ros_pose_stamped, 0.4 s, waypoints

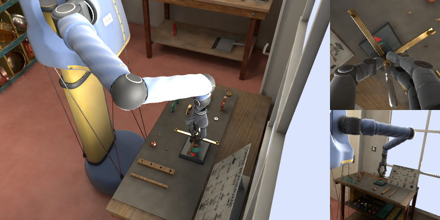R 681 -254 165, -5 3 -100, -73 68 6, 4, tips 0 -15 176, 15 12 178, -15 11 178. Base. Camera 887 -1278 1413, -24 65 -72, 95 32 -3
pose: {position: {x: 0.6814, y: -0.2538, z: 0.1648}, orientation: {x: 0.400, y: -0.916, z: -0.026, w: 0.018}}
gripper: {position: 0.0042}
thumb: {thumb_x: 0.0000, thumb_y: -0.0152, thumb_z: 0.1759}
index: {index_x: 0.0152, index_y: 0.0120, index_z: 0.1781}
middle: {middle_x: -0.0152, middle_y: 0.0109, middle_z: 0.1779}
base: {forward: 0.0000, left: 0.0000, turn_left: 0.000}

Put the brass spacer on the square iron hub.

pose: {position: {x: 0.6804, y: -0.2537, z: 0.1628}, orientation: {x: 0.400, y: -0.916, z: -0.027, w: 0.019}}
gripper: {position: 0.0095}
thumb: {thumb_x: 0.0000, thumb_y: -0.0189, thumb_z: 0.1759}
index: {index_x: 0.0152, index_y: 0.0154, index_z: 0.1783}
middle: {middle_x: -0.0152, middle_y: 0.0141, middle_z: 0.1779}
